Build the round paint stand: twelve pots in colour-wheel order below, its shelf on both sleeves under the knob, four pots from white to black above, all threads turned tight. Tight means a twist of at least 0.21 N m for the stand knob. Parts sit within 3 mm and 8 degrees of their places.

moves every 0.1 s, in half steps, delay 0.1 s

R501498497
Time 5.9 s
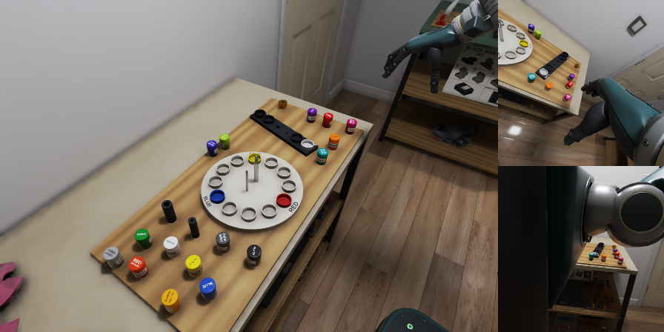C544 R597587413500600499428501569096t515488623i521606624m504606625r487607622l472604602e692506397

B502503501
B507511504
B514523509
B522535514
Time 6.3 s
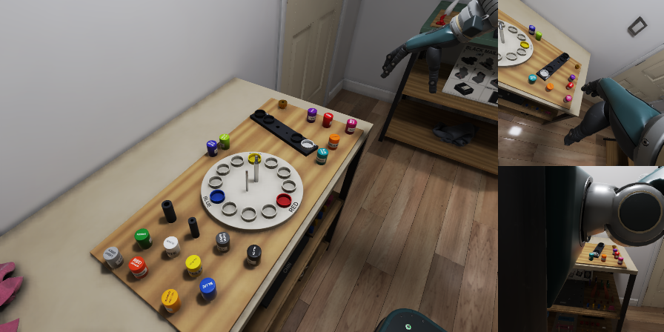C544 R593587412500600499427501568096t515488623i521606624m504606625r487607622l472604602e686506396

B528545517
B532551520
B533555521
R502500499 B534556522
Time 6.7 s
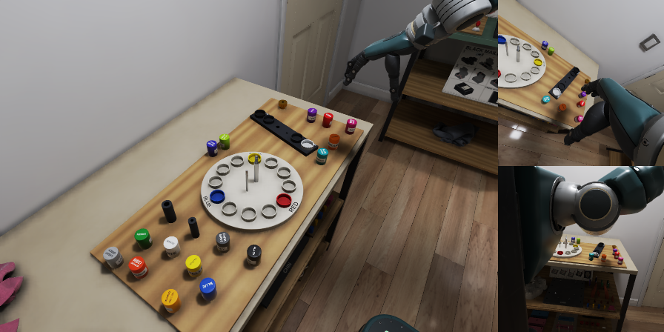C544 R562587402501600499423501564096t515488623i521606624m504606625r487607622l472604602e657506392

B533556521
B531552520
B527545517
B523536514
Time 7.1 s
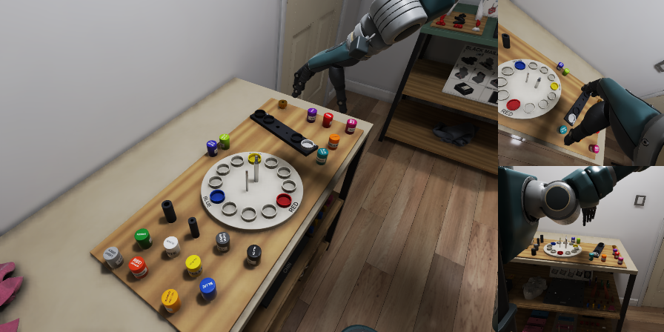C544 R531587390501600499420501560096t515488623i521606624m504606625r487607622l472604602e628506386

B516526510
B509515506
hold
hold
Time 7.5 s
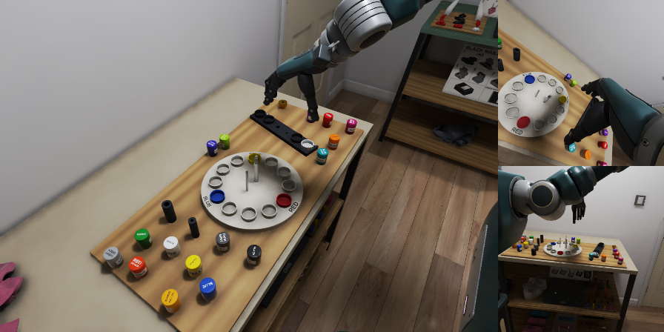C544 R521587385501600499419501558096t515488623i521606624m504606625r487607622l472604602e618507383

hold
hold
hold
hold
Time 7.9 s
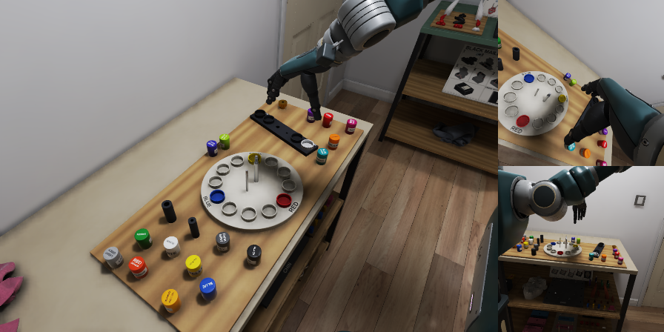C544 R522587386500600499419501558096t515488623i521606624m504606625r487607622l472604602e618506383

hold
hold
E499500
E483496
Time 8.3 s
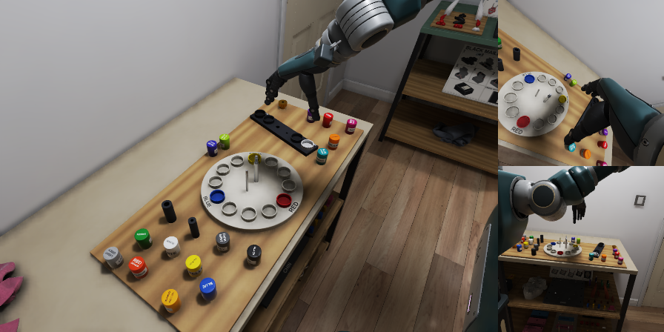C544 R521587386500600499419501558096t515488623i521606624m504606625r487607622l472604602e618506383

E455490
E423482
E403478
E404478
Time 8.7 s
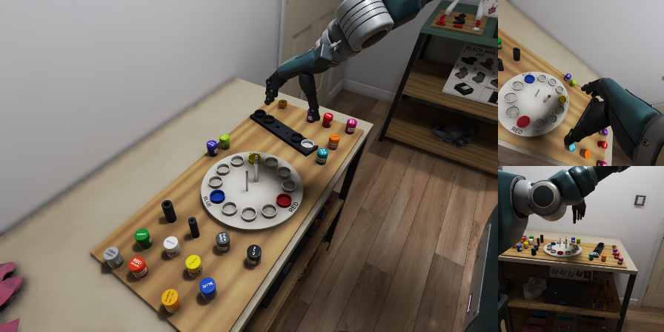C544 R521587386500600499419501558096t515488623i521606624m504606625r487607622l472604602e618506383

E428484
hold
hold
hold
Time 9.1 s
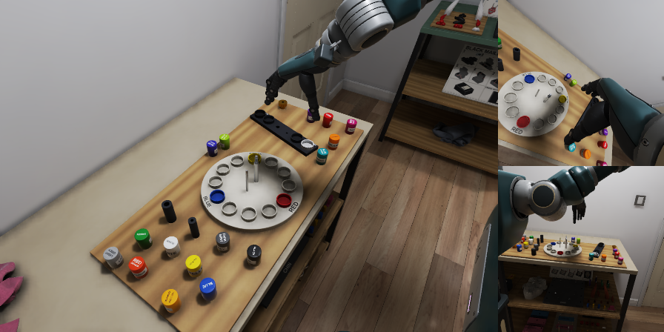C544 R521587386500600499419501558096t515488623i521606624m504606625r487607622l472604602e618506383

hold
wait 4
Ri501500500r500489501l500498501
Ri502500500m501500500r500458494l502476507
Ri502500500m502500500r502437467l506446496
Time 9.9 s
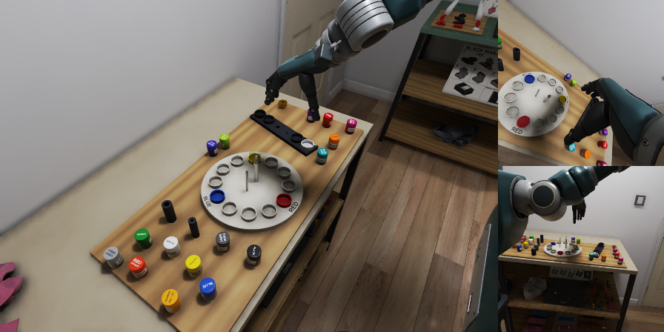C544 R521587386500600499419501558096t515488623i522605624m504606625r487590622l472598605e618506383

Rm502500500r503449447l507439468
Rr502477457l505461455
Rl501489465
Rr500500496l500500486
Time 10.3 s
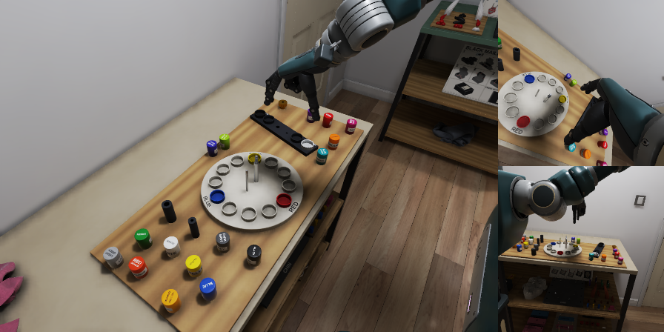C544 R521587386500600499419501558096t515488623i523606624m506606625r490539571l479538566e618506383

Rr500500498l501500496
Rr500500498l501500498
R503498502r500500498l501500498
R507498510502502501500r500500498e517518507
R511496518503504502500r500500498l500500499e528530513
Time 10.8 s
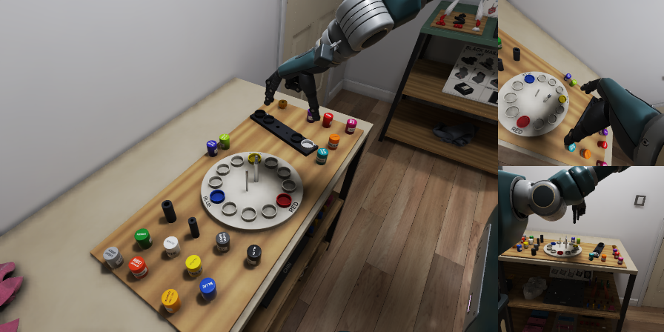C544 R522587386500600499419501558096t515488623i523606624m506606625r490539569l479538561e619508383

R518496526505504504500e535542516
R522494534506506505500r500501499l500501499e544552517
R528496540506508505500r500501499e550564517
R533500544508510503500e553574516
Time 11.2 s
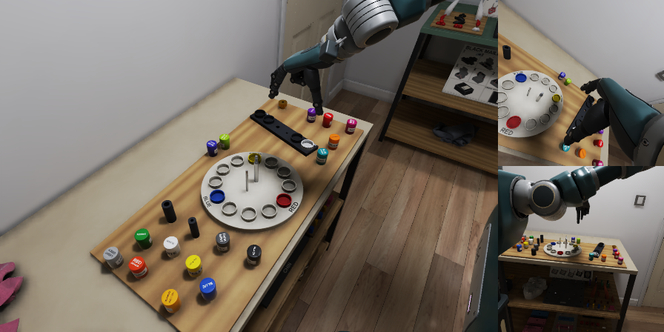C544 R525586393497600503421496561096t515488623i523606624m506606625r490540567l479539560e627517387

R537504547508512503500e557584514
R543508549506514505500e557596510
R548512550505514504500e554606505
R550518547504516501500e549614501
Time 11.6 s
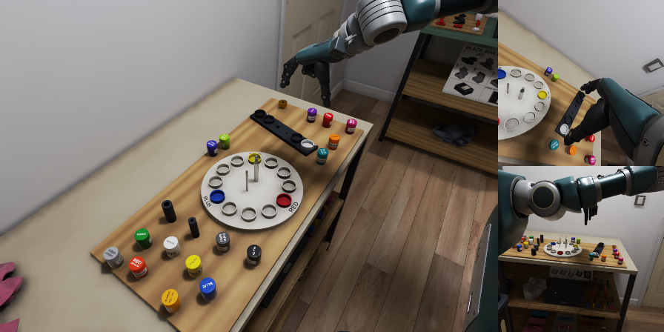C544 R533588404495600507427491568096t515488623i523606624m506606625r490540566l479539560e638536389

R553526543503518500500
R553534539500518500500
R551538532500518500500
R548540525498518499500
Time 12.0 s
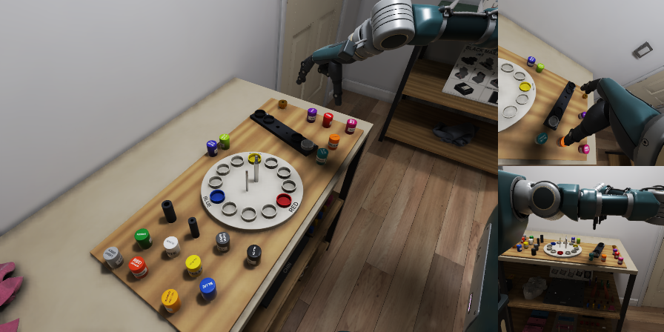C544 R544593413495600508436490576096t515488623i523606624m506606625r490540566l479539560e646560386

R546542519497518498500e513608472
R541544512494516495500e506602472
R535544506492514497500e497592470
R530538502492514497500e497578470
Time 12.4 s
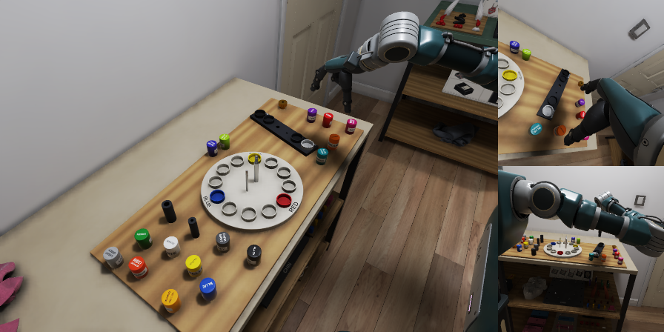C544 R553602417498600505445494583096t515488623i523606624m506606625r490540566l479539560e647581381

R527534497495512496500e496568472
R519528494495508496500e494552478
R512522494497506498500e496538482
R508512496497504498500e497524488
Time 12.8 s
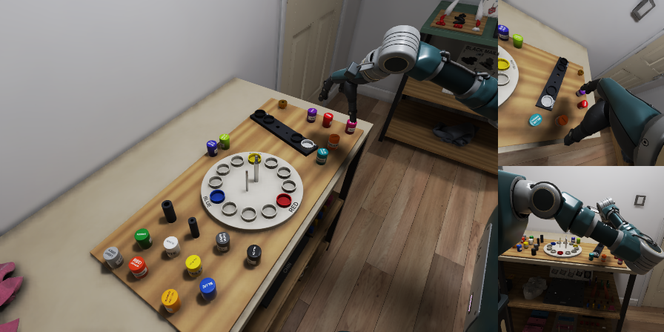C544 R558609417499600501451499587096t515488623i523606624m506606625r490540566l479539560e646592376

Re499512494
hold
hold
hold
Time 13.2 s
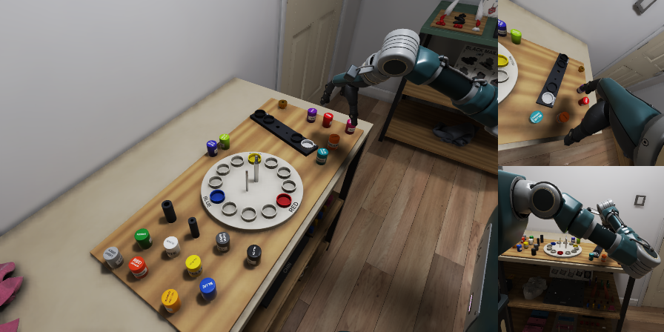C544 R559611417500600500452500588096t515488623i523606624m506606625r490540566l479539560e645593376

hold
hold
R501498496
hold
R501498496
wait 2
R501518498t500504501i500493501m500496500
R506542499499498502500t500509501i500488501m500491500
R509562501t500511501i501486501m500488500
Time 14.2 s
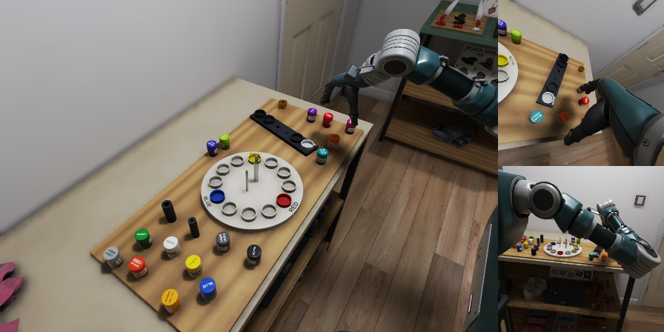C544 R559613416500600500452501588096t515490624i523601625m506604625r490540566l479539560e646595374

R510568503t500513500i501488500m500488500
R508562503t500512500i500489500m500488500
R504550501t500513500i500489500m500488500
R501532498t500507500i500496500m500488500
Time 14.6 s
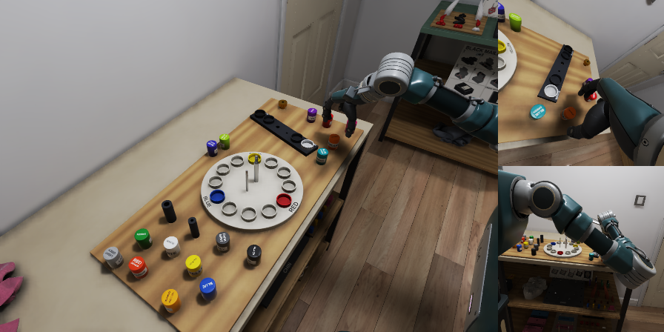C544 R561626417500600499451501587066t515506624i524585626m506588625r490540566l479539560e648601368

R501516498t500505500i500495500m500495500
R501508498t500504500m500496500
hold
R500502497m500498500
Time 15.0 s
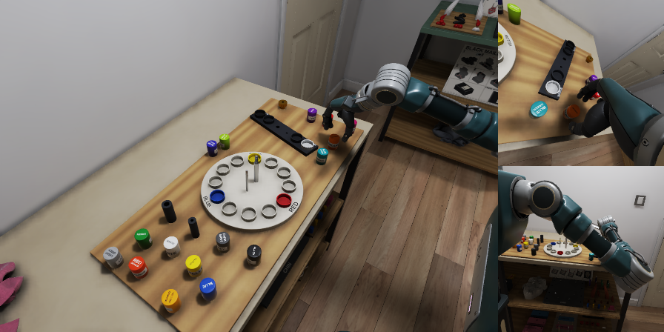C544 R561630418500600499452501587052t515513624i524579626m506580625r490540566l479539560e648602366

Rt500508499i500495499m500495499r500500498l500500498
Rt500501500i500499500m500499500r500500499l500500499
Ri500501500l500500501
R500500497t500501500i500498500m500498500r500500501l500500501
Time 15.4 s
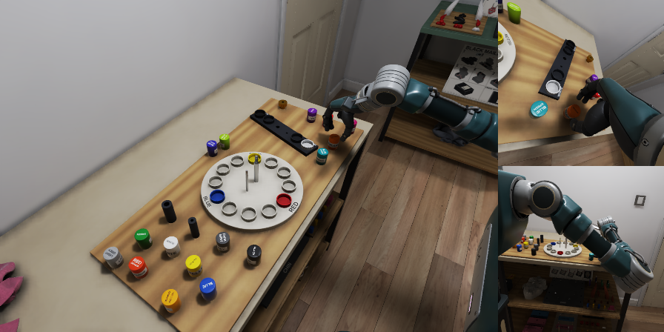C544 R561630418500600499452501587046t515517624i524577625m506577625r490540565l479539559e648602366

R500512497t500508500i500491500m500492500
R501524498503502500500t500512500i500488500m500488500
R501530498t500511500i500488500m500488500
R501526498t500510500i500495500m500495500
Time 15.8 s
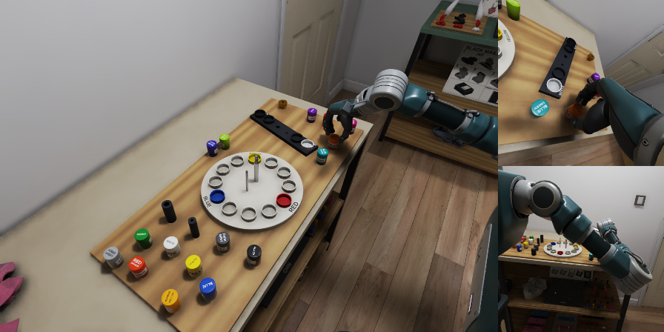C544 R561634418500600500452500588026t515526624i524566626m506566625r490540566l478539560e648604365

R500516497t500499500i500499500m500500499
Rt501510497i499495498m500496498r500500499l501500499
Rt502520493i498489496m500490496r500500497l501500497
Rt503527490i498486495m500487495
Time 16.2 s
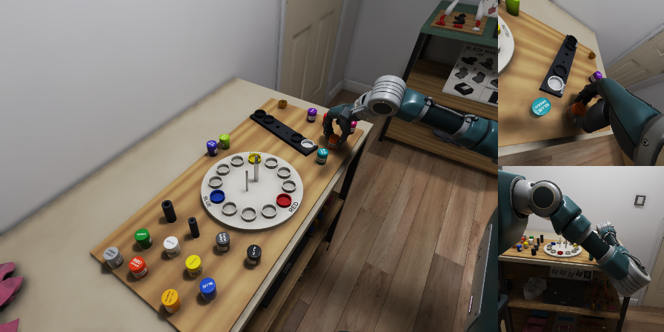C544 R561636418500600501452499588024t515527624i524565625m506566625r490540565l479539559e648605364

Rr500500497l501500497
R500490497498498499500t502526490i498485495m500487495r500500497l501500497
R500474497e502482514
R495450496i497486496r500500497l500500498
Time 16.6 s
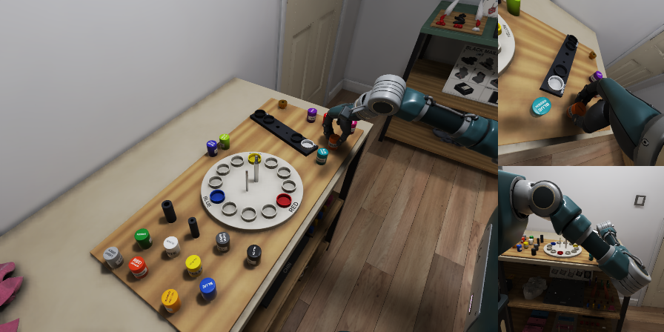C544 R561634418500600500452500587022t515528624i525564625m507566625r490540561l479539555e648603365

R488436489t503526491m499486495r500501497l500500498
R464436468
R436446448500498500500r500501498l500501498
R417466434
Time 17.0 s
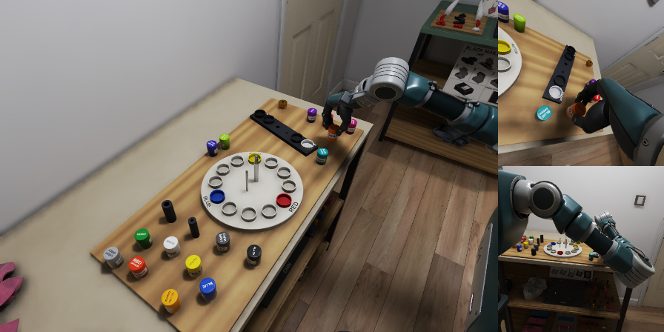C544 R554622412500600500451500587023t515528624i524565625m506565625r490540558l479539553e644599373

R410484430500496500500
R410496427r499501499l500501499
R410500427499496502500
R411502428499496502500
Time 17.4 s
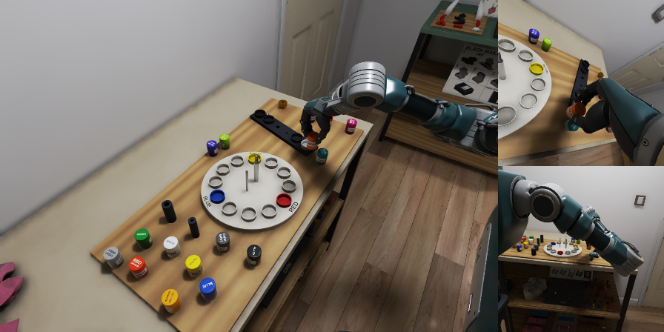C544 R536621398500600500449500586023t515528624i524565625m506565625r490541557l478541551e625604380

R418506433499496502500r500501499l500501499
R434512444
R453520459500498500500
R477524478
